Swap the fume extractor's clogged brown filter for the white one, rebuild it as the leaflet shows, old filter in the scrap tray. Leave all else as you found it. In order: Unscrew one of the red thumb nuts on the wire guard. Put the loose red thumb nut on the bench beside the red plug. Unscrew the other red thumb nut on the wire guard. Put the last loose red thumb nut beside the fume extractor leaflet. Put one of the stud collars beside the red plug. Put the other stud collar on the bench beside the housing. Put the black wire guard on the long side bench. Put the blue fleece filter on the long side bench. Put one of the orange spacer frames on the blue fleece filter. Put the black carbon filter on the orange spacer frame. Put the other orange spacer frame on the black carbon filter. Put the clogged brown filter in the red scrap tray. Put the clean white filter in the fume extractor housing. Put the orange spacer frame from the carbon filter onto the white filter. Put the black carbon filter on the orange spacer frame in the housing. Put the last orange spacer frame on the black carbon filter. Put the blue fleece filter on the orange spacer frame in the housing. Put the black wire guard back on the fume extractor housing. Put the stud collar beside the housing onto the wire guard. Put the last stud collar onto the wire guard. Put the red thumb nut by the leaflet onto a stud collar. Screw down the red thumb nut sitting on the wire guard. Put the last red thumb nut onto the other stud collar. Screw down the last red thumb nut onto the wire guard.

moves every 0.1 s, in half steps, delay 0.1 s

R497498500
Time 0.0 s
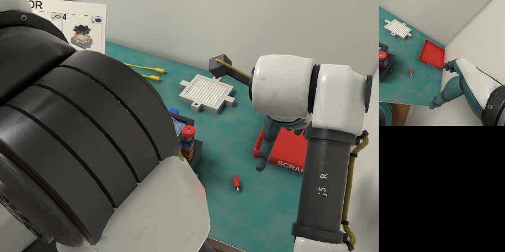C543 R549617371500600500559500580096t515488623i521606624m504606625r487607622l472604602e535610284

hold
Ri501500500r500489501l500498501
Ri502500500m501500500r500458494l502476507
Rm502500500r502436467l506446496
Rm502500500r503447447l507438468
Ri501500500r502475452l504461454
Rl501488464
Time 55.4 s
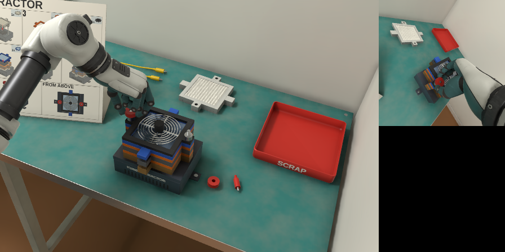C543 R479642418500600500598500520020t516530624i524565625m506564625r490540560l479539554e415620348

R497498500502382501500t500518494i499492498m500492497l500501498
R497498500502384501500t500519494i499491498
R497498500500388500500r499501499
R497498500502392501500l500501499
R496498502500398503500r499501499
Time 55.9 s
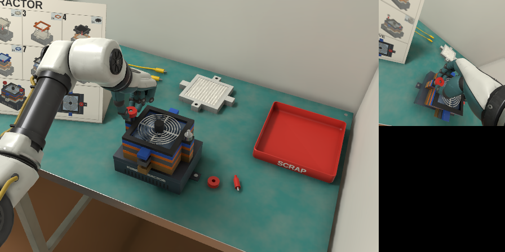C543 R479642418501600499537500593019t516530624i524565625m506564625r490541557l479540552e438609324

R497498500500398503500
R497498500499400502500
R497498500500398500500
R496498502500392500500
R497498500502390501500t501516495i498493498m500492497r500501499l500501500
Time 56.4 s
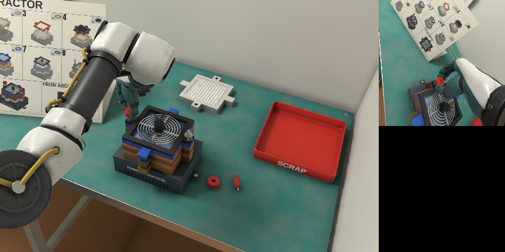C543 R479642418501600499453501588019t516530624i524564625m506564625r490542556l478541551e450600332

R496496502500428503500t500507498i499497499m500497499r500501500
R494496501499484502500t500499500i500501500m500501500r500499500l500499500
R496498499498544499500t499498500i501503500m500504500r500499500l500499500
R497498498500586497500t499497500i501505500m500506500
R498498496500604500500t500495500i500506500m500507500r500500503l500500502
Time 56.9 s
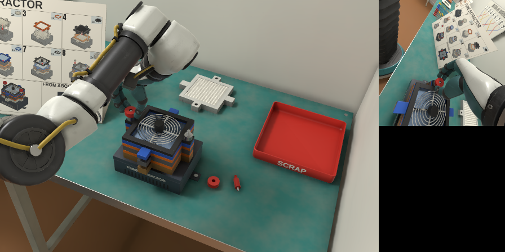C543 R479642418500600500423500563023t516527624i524565625m506565625r490541556l478541551e450599344

R497496498500604500500t500495500r500499504l501499503
R497496500501602498500r500499507l501498506
R498496503501600498500t500499500l501499505
R498496503501600498500r500500504l500500503
R498496503501604498500r500500502l500500502
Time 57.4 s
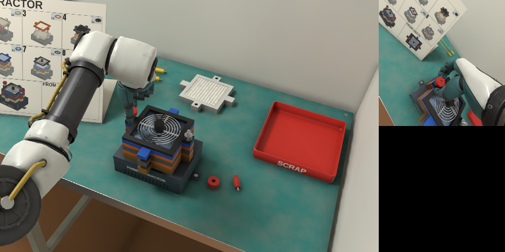C543 R479642418500600499498501600035t515522624i524571625m506572625r490540562l478539556e446602323

R498496503502608497500r500500502l500500502
R499496502501616498500r500500502
R499496502500620497500
R499496502498622499500t500505500i500496500m500496500l501500501
R496496502498622499500
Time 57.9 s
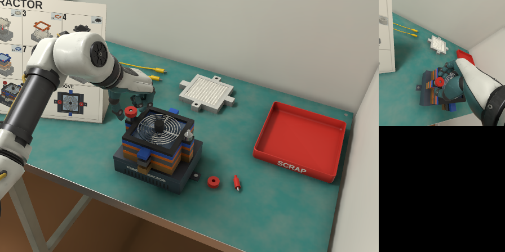C543 R479642418499600501579501561034t515522624i524571625m506572625r490540566l478539559e425618335

R496496502498606496500t500505500i500496500m500496500
R497496500498578496500t500505500i500496500m500496500
R500496500497530498500t500504500i500496500m500496500
R501496498498480499500t500504500i500495500m500495500
R500496497500434500500t500503499i499499500m500499500
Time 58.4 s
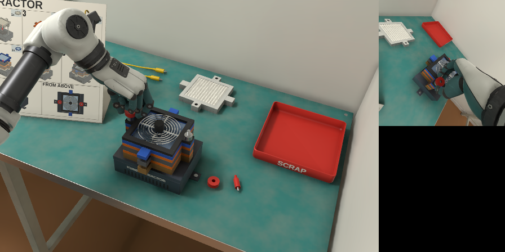C543 R479642418500600500600500492023t515528625i524566625m506566625r490540566l479539560e413619356

R498496496500402500500t501511497i499497499m500497499r500500498l500500498
R498496499501384498500t501519494i499493498m500494497r500500497
R497496500501382498500t501520493i499490497m500493497l501500497
R497494500500384500500t500520494i499489497m500492497r500500497
R498494503502386501500r500500497l501501497
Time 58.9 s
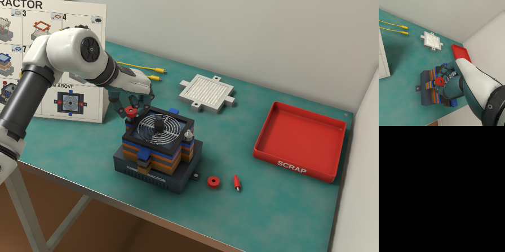C543 R479642418500600500576500564019t516530624i524565625m506564625r490540563l479539558e425618334

R498494503502388501500
R496494502502394501500m499492497r500500497l500500498
R496494502502396501500l500500498
R496496502502398501500t502519494r500501497l500500498
R497494500502398501500
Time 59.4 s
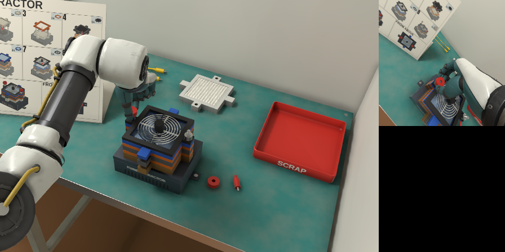C543 R479642418501600499494501600019t514530624i524564625m506564625r490540560l479540554e446602324

R497494500502396501500r500501498l500501498
R497496500500390500500
R496496502500400500500t502516495i498491498m500494498r500501498
R494494501500440500500t502518494i498490497m500493497l500501499
R494494501499478502500t502520493r499501499
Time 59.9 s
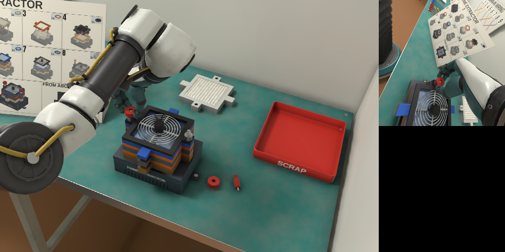C543 R479642418500600501419500559019t515530624i524564625m506563625r490541557l478541551e450599346

Rr499501499
hold
R496496499500500500500
hold
hold
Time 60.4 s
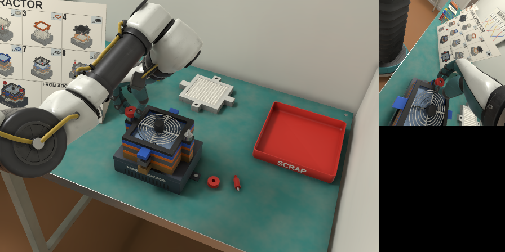C543 R479642418499600500413499550019t515529624i524564625m506563625r490542556l478542551e450598350

hold
R496496499501504498500t501519494
R496494499500514497500t500509498i499496499m500497499
R497494500500530497500t500499500i500501500m500501500
R497496500498560499500t500498500i500503500m500502500
R497496500500590500500t501496500i500505500m500504500
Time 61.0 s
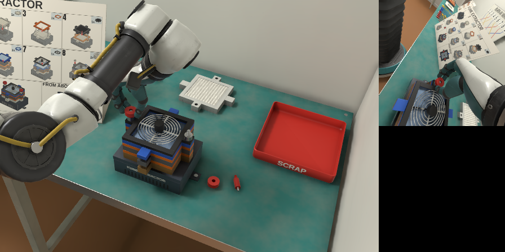C543 R479642418500600500418500557021t515528625i524564625m506563625r490543556l478542551e450599347

R497498498500606500500t501495499i500507500m500507500r500499502l500499502
R497496498501606498500t501495500i500505500r500499503l500499503
R497496498501604498500t500497500r500498508l501498506
R497496500501604498500t500499500m501502501l500499504
R498498503501602498500r500500504
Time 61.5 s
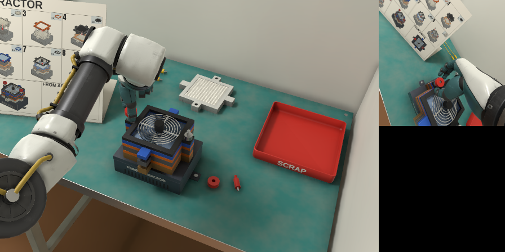C543 R479641418500600499486501599034t515521624i524571625m506570625r490541559l478540554e448601325

R498498503501606498500t500501500r500500502l500500502
R499498502501610498500r500500502
R497498500500616497500
R497496500500620497500t500503500i500496500m500496500r500500502l501499502
R497496500498622499500t500505500i500495500m500494500
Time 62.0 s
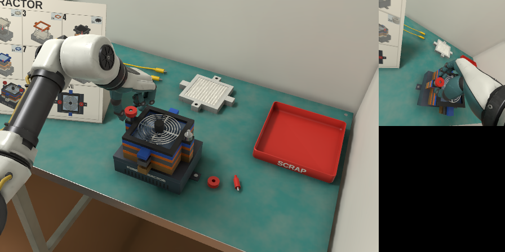C543 R479642418499600500569500572034t515522624i524571625m507572626r490540565l478540558e428616331

R499496502498622499500i500495500
R499496502497600498500t500504500i500495500m500494500
R497496500498566496500t500504500i500495500m500494500
R498496499498512496500t500504500i500495500m500499500
R497498498498466499500t500499500i500494500
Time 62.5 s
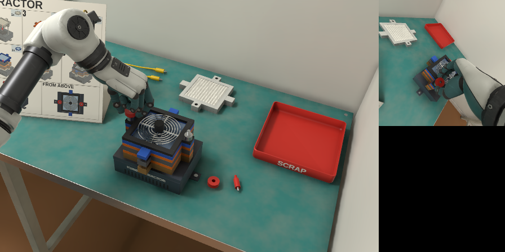C543 R479641418500600501600500493022t515527625i524564626m507565626r490540566l479539559e413619355

R498498496500422500500t500506498i499497499m499495498
R500498497500396500500t500513496i499495498m499491497r500500497l500501498
R497496498500384500500t501521494i498492497m499489496l501500497
R497496498500382500500t500521494i498491497r500500497l501501497
R498496499500384500500m500490496r500500497l501501497
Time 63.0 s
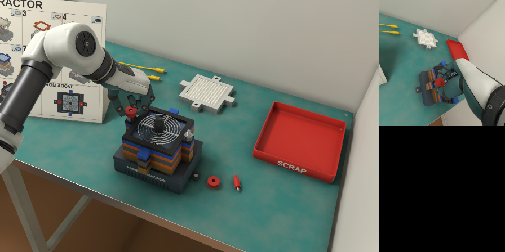C543 R479642418500600500585500553019t516528624i524562625m506563625r490540564l479539558e422619338

R498496499500384500500r500500497
R498496499502390501500l500500498
R498496499502394501500r500500497l500500498
R500496500502398501500
R500496500502398501500t499519494i499490497r500501497l500501498
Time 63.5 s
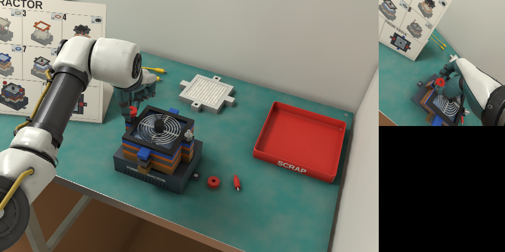C543 R479642418500600499506501600019t517529624i523563625m506563626r490540560l479540554e445603323

R500496500502398501500
R500496500500394500500
R500496500500388500500t498518494i499491497r500501499l500501499
R499496502500418500500t499509498i499496499m500495499
R499496502499472502500t500499500i499500500m499500500r500500501l500500501
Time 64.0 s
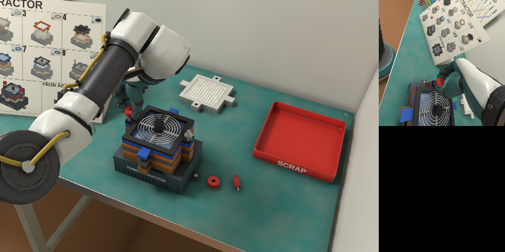C543 R479642418501600500426500567019t516529624i524562625m506563626r490541558l478541552e450599342

R499496502500532500500t500498500i500503500m500502500r500499501l500499501
R498496499500576500500t500496500i500505500m500505500
R497496498500600500500t499494500i500509500m500509500r500500502l501499502
R497496498500606500500t499495500i500508500r500498503l501498503
R497496500501606498500t499498500i500504500m500504499r500500506l501498503
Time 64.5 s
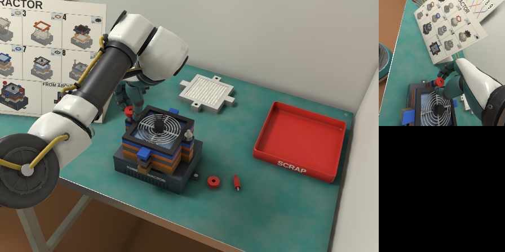C543 R479641418500600499446501584028t516524624i524568626m506568626r490541559l478541553e450599334

R496496502503602500500m500500499l501498503
R496498502503602500500l500500502
R496498502500604500500r500500502l500500502
R498498503500608500500r500500502
R499498502498612499500l500500502
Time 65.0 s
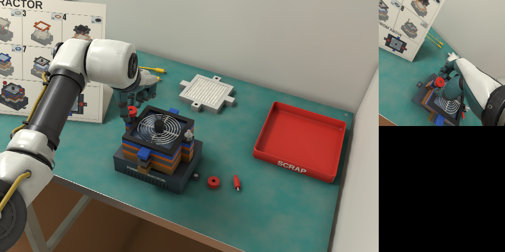C543 R479641418499600500531500595034t515522624i524572626m506572625r490540565l479539557e440607323

R499498502498618499500
R497498500498622499500t500505500i500494500m500496500
R497498500498622499500
R497498500497608498500t500505500i500494500m500496500
R496496502497580498500t500505500i500494500m500496500
